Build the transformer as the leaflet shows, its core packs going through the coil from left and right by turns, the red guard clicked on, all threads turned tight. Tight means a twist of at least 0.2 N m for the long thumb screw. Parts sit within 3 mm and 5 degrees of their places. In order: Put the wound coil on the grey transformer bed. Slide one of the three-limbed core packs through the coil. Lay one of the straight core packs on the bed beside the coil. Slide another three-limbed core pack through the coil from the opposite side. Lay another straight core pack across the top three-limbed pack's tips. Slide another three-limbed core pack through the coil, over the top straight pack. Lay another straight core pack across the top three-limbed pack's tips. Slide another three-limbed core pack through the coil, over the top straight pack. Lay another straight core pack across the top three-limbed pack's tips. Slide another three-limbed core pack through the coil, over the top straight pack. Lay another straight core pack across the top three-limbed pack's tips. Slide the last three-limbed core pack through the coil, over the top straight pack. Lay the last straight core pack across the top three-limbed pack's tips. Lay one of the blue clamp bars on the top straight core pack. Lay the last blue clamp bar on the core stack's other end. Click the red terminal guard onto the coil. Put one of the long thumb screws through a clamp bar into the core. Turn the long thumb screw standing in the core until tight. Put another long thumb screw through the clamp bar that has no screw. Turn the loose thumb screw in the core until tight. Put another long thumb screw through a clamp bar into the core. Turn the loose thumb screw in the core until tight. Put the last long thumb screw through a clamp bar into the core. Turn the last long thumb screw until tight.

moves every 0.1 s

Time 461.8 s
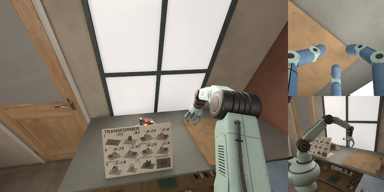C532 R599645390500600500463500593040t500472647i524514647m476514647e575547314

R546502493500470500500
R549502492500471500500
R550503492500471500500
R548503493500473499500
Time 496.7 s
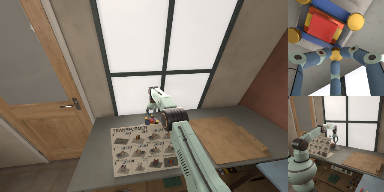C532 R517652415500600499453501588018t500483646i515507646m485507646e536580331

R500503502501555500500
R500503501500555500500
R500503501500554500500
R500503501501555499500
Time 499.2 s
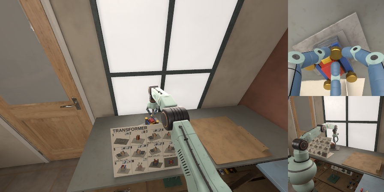C532 R517651415500600500590500456023t500481646i516510646m482509646e536577330

R500500500499446501500i502500501
R500500500499446500500t500499500i501500500
R500501500500446500500
R500500500500447501500
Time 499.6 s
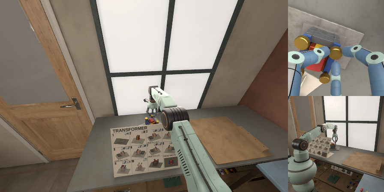C532 R517651415500600500593500536026t500479647i518511647m481510647e536578331

R500500500500446500500
R500501500500446500500
R500500500499446500500
R500500500499446500500
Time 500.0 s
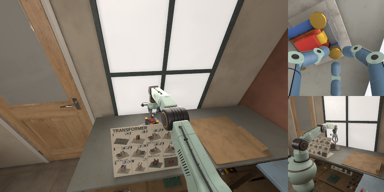C532 R517651415500600500537500593027t500479646i518511646m481510647e536578331

R500500500500447500500
R500500500500447501500
R500500500499446500500
R500501500499446500500
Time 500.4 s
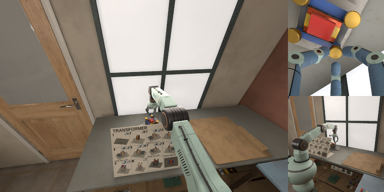C532 R517651415500600500448500585027t500479646i518511646m481510647e536579331

R500500500500447500500
R500500500500446500500
R500499500500445500500
R500500500499447500500
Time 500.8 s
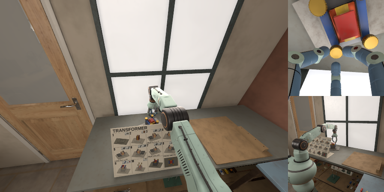C532 R517651415500600500402500520027t500479646i518511646m481510647e536578331

R500500500499447500500i499500500m502499500
R500501500500447500500t500504499i495497498m506497498
R500500500500446501500t500501500i499500500m501500500
R500500499500446501500t500505498i494496497m506497497
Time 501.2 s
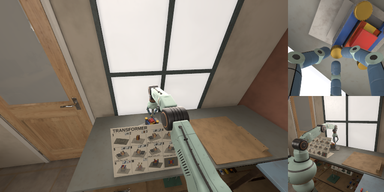C532 R517651415500600500413500450021t500480646i516510646m484509646e536578331

R500500500500446500500t500499501i501501501m499500501
R500499500500447500500t500503499i496497499m505497498
R500501500500450500500t500506498i493496497m508495496
R500504500500470500500t500499501i502501501m498501501
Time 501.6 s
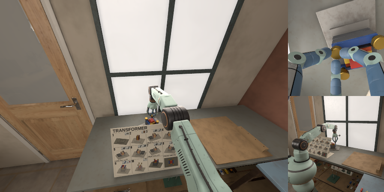C532 R517651415500600500476500403016t500483646i514508645m487507645e536577330

R500507500500490500500t500501501i501501502m498501502
R500507500t500499500i500500501m499501501
R500507500499504500500t500506497i495496498m505497498
R500508500499523500500t500511495i489493494m511494494
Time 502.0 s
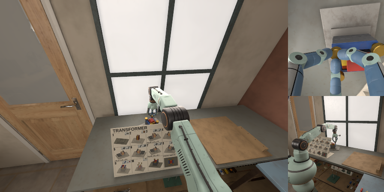C532 R517652415500600501494501400010t500484645i510506644m490505644e536578331

R499507501500543500500i488494494m512494494
R499506501500553500500i491496496
R499505499500555499500t500504498i493498497m506497497
R499505499500556499500t500503499i495499498m505498498
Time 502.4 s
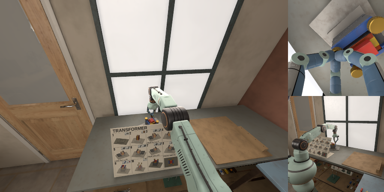C532 R517652415500600501428501430000t500490643i506502642m495502641e535578331

R499505500500555500500t500502499i496500499m503500499
R499505500500555500500t500501500i497500500
R499505500500555500500i498501500m501501500
R498505500500554500500t500500501
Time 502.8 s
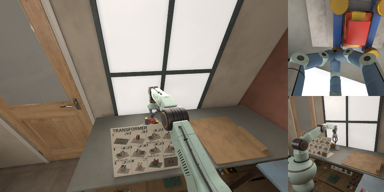C532 R518652415501600501400501495000t500489643i507501642m494502642e535578331

R498505500500555500500i499502500m500501500
R498506501500555501500t500499500i500502501m500502501
R498506501500555501500t500499500i500502501m499502501
R498506501500555500500i501502501
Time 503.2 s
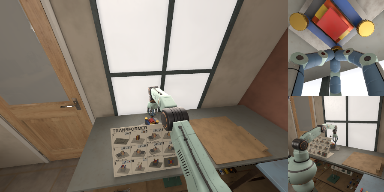C532 R517652415500600500436500577001t500488644i507502642m494502642e535579331

R498506501500555500500t500502500i498501500m502501500
R498506501500555500500t500504499i496500499m504500499
R498506501500554500500t500505498i495499498m505499498
R498506502501555500500t500504498i496500498
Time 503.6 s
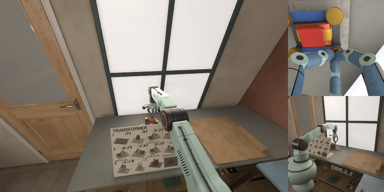C532 R517652415500600499512501599001t500488644i506502642m493502642e535579332

R498506502501556500500t500503499i497500499m503500499
R499506502500555500500t500502499i498501499
R499505502500555500500
R499505502501555500500
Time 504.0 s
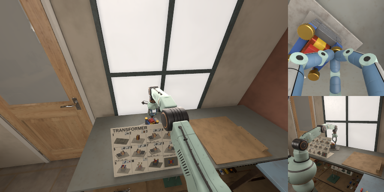C532 R517652415500600499581501559001t500488643i506502642m493502642e536579331

R500505502501555500500t500503499i497500499
R500505502500555500500t500504499i496499498m505499498
R500505502500555499500i495498498m506499498
R500505502500555499500
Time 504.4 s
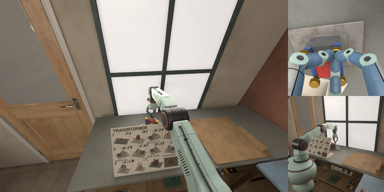C532 R517652415499600500598501481000t500489643i506502642m494502642e536578331

R501505502500555499500i496499498m505499498
R501505502500555499500t500502500i497499499m503499499
R501505501501551500500t500501500i499500500m501500500
R501505501500532500500t500499500i500501500m500501500
